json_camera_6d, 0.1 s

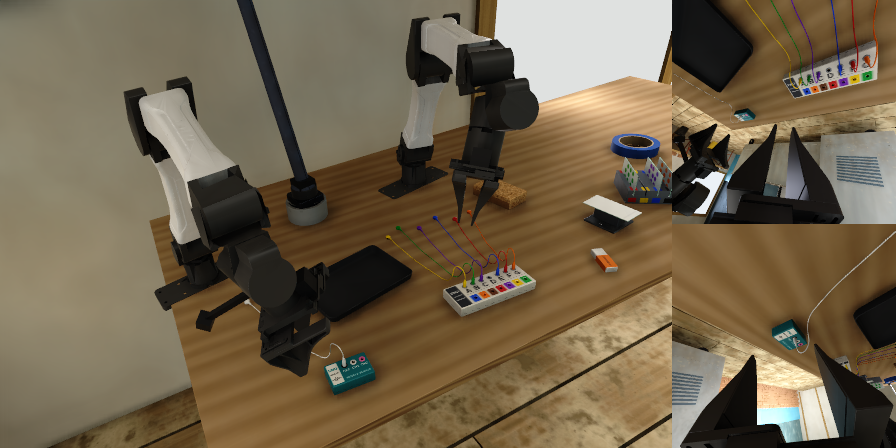R -52 184 686, 57 67 47, -3 -56 83, 75. L 224 -11 803, -19 97 12, 94 22 -25, 19. Camera 603, -10 -84 -54
{"right": {"position": [-0.052, 0.184, 0.686], "rotation": [-0.818, 0.489, 0.303, -0.028, -0.560, 0.828], "gripper": 0.075}, "left": {"position": [0.224, -0.011, 0.803], "rotation": [0.273, -0.066, 0.960, 0.943, 0.216, -0.254], "gripper": 0.019}}

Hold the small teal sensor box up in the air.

{"right": {"position": [-0.047, 0.188, 0.685], "rotation": [-0.770, 0.598, 0.222, -0.152, -0.509, 0.847], "gripper": 0.075}, "left": {"position": [0.201, -0.001, 0.785], "rotation": [0.368, 0.017, 0.930, 0.895, 0.264, -0.359], "gripper": 0.019}}
